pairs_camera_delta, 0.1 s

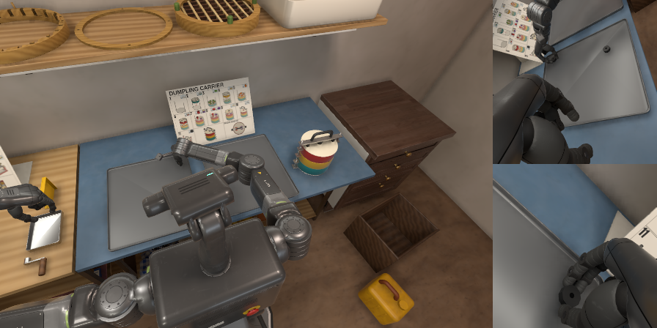R -332 -14 1229, -5 62 78, -47 -71 53, 19, tips 15 28 124, 24 62 126, 6 62 125, -10 40 63, -21 39 57. L -617 153 754, -5 62 78, -75 49 -44, 18, tips 15 -23 124, 15 -70 125, 6 -44 74, -10 -40 66, -22 -40 59. Base. Camera 985, 5 -62 -78

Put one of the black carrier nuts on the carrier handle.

R: position x=+0 y=+0 z=+0 grip=-15 thumb thumb_x=+1 thumb_y=+9 thumb_z=-2 index index_x=-1 index_y=-6 index_z=-2 middle middle_x=+0 middle_y=-3 middle_z=-1 ring ring_x=+0 ring_y=+0 ring_z=-3 little little_x=+0 little_y=+0 little_z=-2 | L: position x=+0 y=+0 z=+0 rotation rx=+0.0 ry=-0.1 rz=+0.1 grip=-1 thumb thumb_x=+0 thumb_y=+1 thumb_z=+1 index index_x=+0 index_y=+0 index_z=+0 middle middle_x=+0 middle_y=+1 middle_z=-1 ring ring_x=+0 ring_y=+0 ring_z=+0 little little_x=+0 little_y=+0 little_z=-1 | base forward=+0 left=+0 turn_left=+0.0
